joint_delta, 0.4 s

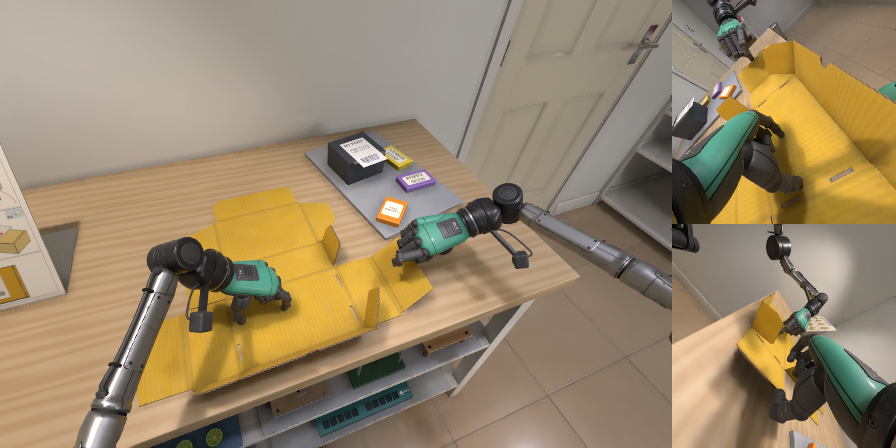R joints 57 56 -60 73 135 -68 -108, 532 -229 56, 27 42 -87, -15 91 39, 29, tips 16 17 107, 16 77 107, 6 44 74, -10 40 66, -21 39 59. L joints 53 19 -40 70 74 -82 -62, 543 62 17, 1 0 -100, 0 100 0, 46, tips 15 -3 125, 15 -85 125, 6 -44 73, -10 -40 65, -22 -40 59. Torso joints 283. Base. Camera 183 72 614, 64 -27 -72, -35 -94 3

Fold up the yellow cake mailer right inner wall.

R505484499524489520530496t500503499i500501500m500500500r500500500l500500500 L502494487484486502500502t500499500i500495501m500500500r500500500l500500500 T499 B500500501
